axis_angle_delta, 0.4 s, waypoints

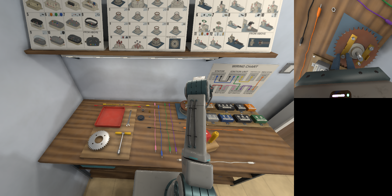R 659 -226 101, -1 -1 -100, 84 54 -1, 18. Base. Head 2 41. Camera 8 153 760, 75 3 -66, 4 -100 0

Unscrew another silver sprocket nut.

position: -0.1 0.0 0.0; rotation: 0.00 -0.01 -1.00 51.9
base: 0.0 0.0 0.0
